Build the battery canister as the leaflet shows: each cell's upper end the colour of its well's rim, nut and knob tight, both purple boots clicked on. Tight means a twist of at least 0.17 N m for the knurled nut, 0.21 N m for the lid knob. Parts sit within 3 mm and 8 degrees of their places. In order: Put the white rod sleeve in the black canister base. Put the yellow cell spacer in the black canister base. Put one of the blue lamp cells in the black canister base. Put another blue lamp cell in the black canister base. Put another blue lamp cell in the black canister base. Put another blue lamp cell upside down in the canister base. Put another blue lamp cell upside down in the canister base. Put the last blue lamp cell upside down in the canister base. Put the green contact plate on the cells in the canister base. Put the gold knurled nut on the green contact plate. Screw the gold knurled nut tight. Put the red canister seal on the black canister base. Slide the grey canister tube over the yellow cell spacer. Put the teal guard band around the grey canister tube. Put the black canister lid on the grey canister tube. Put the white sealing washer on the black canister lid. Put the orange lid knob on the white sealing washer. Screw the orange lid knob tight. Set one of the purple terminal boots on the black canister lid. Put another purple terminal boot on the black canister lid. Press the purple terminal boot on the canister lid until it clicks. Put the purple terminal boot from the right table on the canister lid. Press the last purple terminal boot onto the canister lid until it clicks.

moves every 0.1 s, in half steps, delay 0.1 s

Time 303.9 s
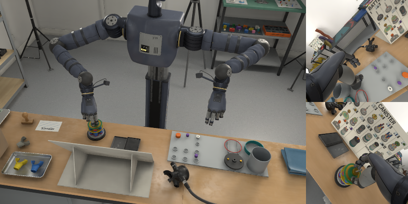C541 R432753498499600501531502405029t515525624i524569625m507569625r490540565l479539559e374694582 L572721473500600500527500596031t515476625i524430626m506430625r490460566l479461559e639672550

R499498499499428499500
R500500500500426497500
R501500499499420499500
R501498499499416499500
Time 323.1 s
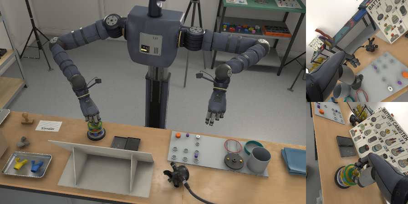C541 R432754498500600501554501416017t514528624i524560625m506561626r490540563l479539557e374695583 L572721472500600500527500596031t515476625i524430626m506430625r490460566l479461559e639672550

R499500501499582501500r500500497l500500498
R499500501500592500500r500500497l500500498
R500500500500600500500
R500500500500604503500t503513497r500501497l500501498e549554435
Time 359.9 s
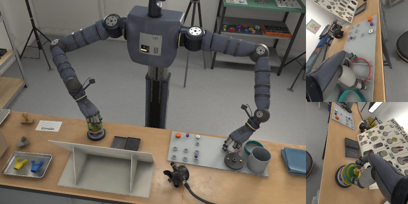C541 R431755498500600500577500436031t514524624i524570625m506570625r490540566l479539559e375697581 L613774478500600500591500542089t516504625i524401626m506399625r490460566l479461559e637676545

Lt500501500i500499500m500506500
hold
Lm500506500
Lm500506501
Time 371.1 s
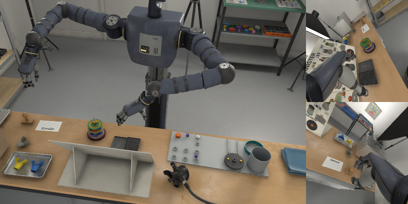C541 R351721534499600500473500404031t514524624i524570625m506570625r490540566l479539559e375664634 L484737484500600499599501513096t515517620i521393623m504391624r488391621l472394601e586671494

L602504479500486500500t500494502i500502501m500501500
L602506479501488499500t500499500i500499500m500499500
L602504476501488499500t500497501i500501500m500501500
Re500500500 L603506477501488499500t500501500i500498499m500499500e570498558
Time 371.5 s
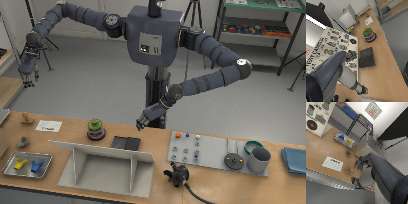C541 R351721534500600500473500404031t514524624i524570625m506570625r490540566l479539559e375663634 L507738479499600499597501524096t515513622i521394624m504393624r488391621l472394601e606671504

L603506477501488499500t500500501i500497499e563496559
L602504476499488499500t500501500i500494497
L602504476499486499500t500501500i500495498
L603504477501486499500i500498499
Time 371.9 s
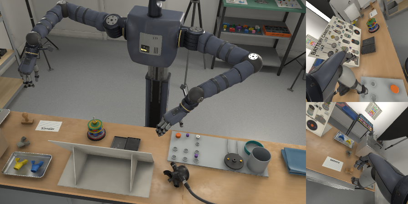C541 R351721534499600500473500404031t514524624i524570625m506570625r490540566l479539559e375664634 L530740474500600499595501533096t515514622i521393624m504392624r488391621l472394601e621672517

L603504477501488499500i500499499
L603506477500488500500
L603506477500488500500
L603504477501488499500
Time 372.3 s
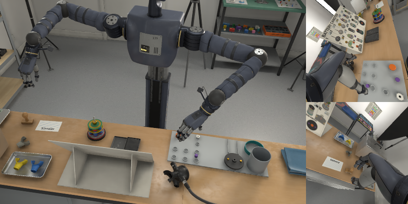C541 R351721534499600500473500404031t514524624i524570625m506570625r490540566l479539559e375664634 L553741468500600500591500542096t515514622i521396625m504392624r488391621l472394601e631673530

L603504477501486499500
L603504477500486500500
L602506479500488500500
L602506479500488500500
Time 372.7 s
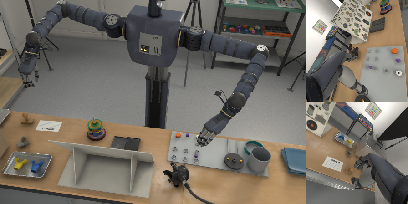C541 R351721534499600500473500404031t514524624i524570625m506570625r490540566l479539559e375663634 L576742463500600500586500551096t515514622i521396625m504392624r488391621l472394601e636673540

L603504477500488500500
L603504477501488499500
L602506476501486499500
L602506476499486499500
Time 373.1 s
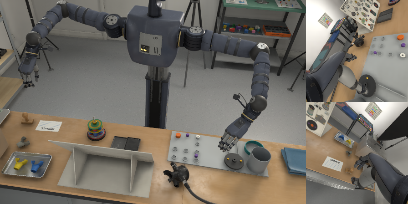C541 R351721534499600500473500404031t514524624i524570625m506570625r490540566l479539559e375663634 L599743458499600500581500559096t515514622i521396625m504392624r488391621l472394601e637673544

L602504479499488499500
L602504479501488499500
L596504478501488499500
L579504483500490500500e490498474
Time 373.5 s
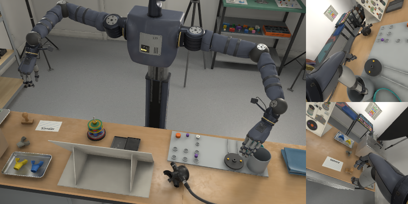C541 R351721534499600500473500404031t514524624i524570625m506570625r490540566l479539559e375663634 L622744453499600501575500567096t515514622i521396625m504392624r488391621l472394601e636674542

L554502489499494499500
L527500494
hold
hold
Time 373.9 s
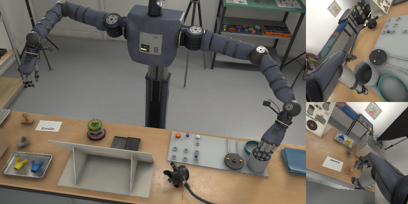C541 R351721533499600500473500404031t514524624i524570625m506570625r490540566l479539559e375663634 L635744450500600500571500570096t515514622i521396625m504392624r488391621l472394601e634674537

L500500500500498500500
hold
hold
hold
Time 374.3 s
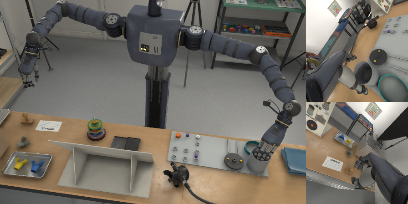C541 R351721534499600500473500404031t514524624i524570625m506570625r490540566l479539559e375663634 L635744450500600500571500571096t515514622i521396625m504392624r488391621l472394601e634674537

hold
L499520499
L500538497500502500500
L500544497
L500538497t500496502i500503501m500504501r500506501l500504503
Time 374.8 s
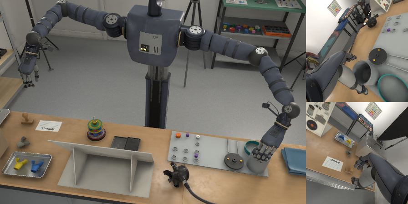C541 R351721534499600500473500404031t514524624i524570625m506570625r490540566l479539559e375663634 L635749450500600500571500570096t515514622i521396625m504392624r488391621l472394601e633675535

L500524497t500495502i500504501m500505501r500507501l500505503
L500510500
Lt500497501i500497499m500506500r500505500
Lt500498501i500495499m500505500r500504500l500502501
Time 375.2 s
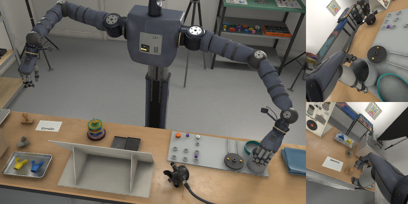C541 R351721533499600500473500404031t514524624i524570625m506570625r490540566l479539559e375663634 L635754449499600500571500570096t515510624i521401626m504396625r488397622l472398604e632677533

Lt500494500m500505500r500504500l500503501
Lt500495500m500506500r500504500
Lr500504500l500498499
L499500499t499499500i500503501m500501500l500499500
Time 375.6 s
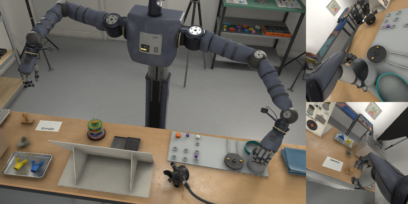C541 R351721534499600500473500404031t514524624i524570625m506570625r490540566l479539559e375663634 L635754450500600500571500570092t515507624i521397625m504401625r488402622l472402605e632677533

Lt499493502i500508502m500504501l501503502
Lt499484504i500511503m500505501
Lt500480503i500510502m500506500
hold
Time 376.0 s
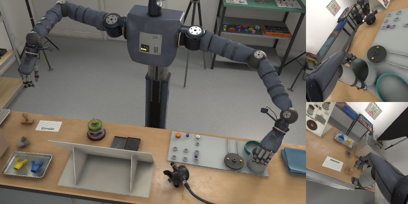C541 R351721534499600500473500404031t514524624i524570625m506570625r490540566l479539559e375663634 L635754449500600500571500570088t515505625i521401626m504403626r488405622l472403606e632677533

Lt500482503
Lt500483502m500507500
hold
hold
L496474501
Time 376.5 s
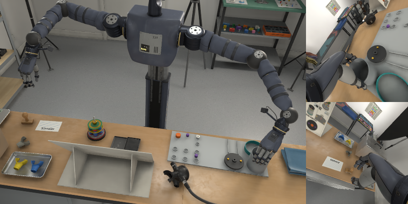C541 R351721534499600500473500404031t514524624i524570625m506570625r490540566l479539559e375663634 L635754450500600501571500570086t515503626i521401626m504402625r488405622l473404607e632677533

L486448502
L454446512499504499500
L415458522500506500500
L397470525500508500500
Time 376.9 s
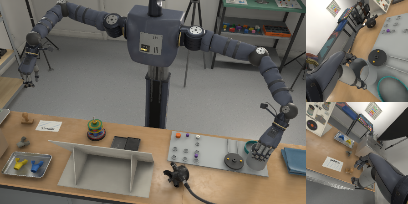C541 R351721533499600501473500404031t514524624i524570625m506570625r490540566l479539559e375663634 L630747450500600500572499569086t515503626i521401626m504402625r488405622l473404607e635674538

L395478524499508501500
L395482524499508501500
L395482524501508501500
L395482524501508501500
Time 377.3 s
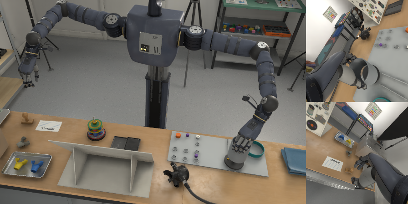C541 R351721534499600501473500404031t514524624i524570625m506570625r490540566l479539559e375663634 L607741456501600500576500565086t515503626i521401626m504402625r488405622l473404607e637672545

L394482525500508500500
L394482525500508500500
L395482524500508503500
L395482524500508503500
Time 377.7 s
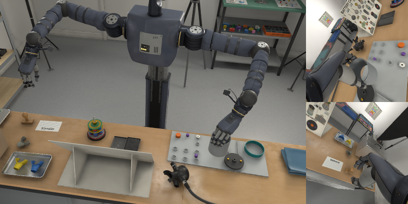C541 R351721534499600500473500404031t514524624i524570625m506570625r490540566l479539559e375663634 L584738462501600500580499560086t515503626i521401626m504402625r488405622l473404607e637672544

L395482524500508500500
L395482524500508500500e484498458
L394482525501508501500e479494452
L394482525500508503500t500485502i499510502m501508500e473498446
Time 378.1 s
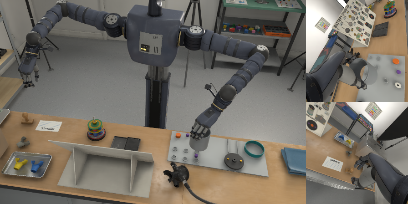C541 R351721533499600501473500404031t514524624i524570625m506570625r490540566l479539559e375662634 L560734467501600500583500555086t515503626i521401626m504402625r488405622l473404607e634673537

L395482524499508501500e468498443
L395480524500508500500
L397482525500508500500
L397484525500506500500
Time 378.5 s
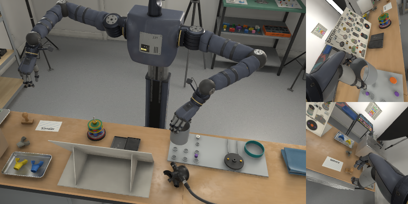C541 R351721533499600500473500404031t514524624i524570625m506570625r490540566l479539559e375663634 L537730473500600500587500550086t515503626i521401626m504402625r488405622l473404607e626672524

L395482524499506501500
L395482524499508501500e432490432
L394482525500508500500
L395480524500508500500
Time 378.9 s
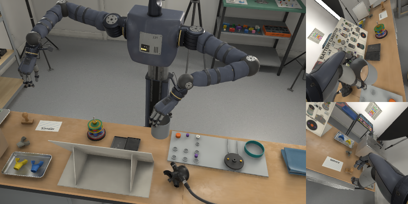C541 R351721533499600500473500404031t514524624i524570625m506570625r490540566l479539559e375663634 L513727478500600500589500545086t515503626i521401626m504402625r488405622l473404607e613671509

L397482525501508501500
L397482525499508501500
L395482524499508501500e406488458
L397482525500508500500e399482465
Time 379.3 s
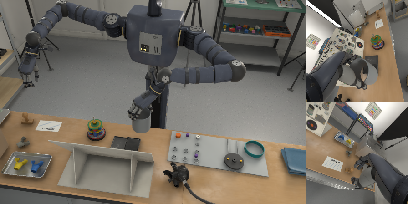C541 R351721533499600501473500404031t514524624i524570625m506570625r490540566l479539559e375663634 L490723484500600500592500539086t515503626i521401626m504402625r488405622l473404607e593671496

L397480525500508500500
L395480524499508501500
L395482524499508501500
L397482525499508501500
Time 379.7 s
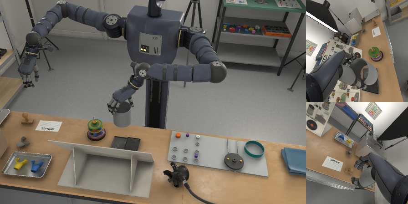C541 R351721534499600501473500404031t514524624i524570625m506570625r490540566l479539559e375663634 L466720489500600500594500534086t515503626i521401626m504402625r488405622l473404607e570668490

L397482525500506503500e399490501
L398488524499506501500e400490509
L402502523499508501500e403504514
L427540517e424526514
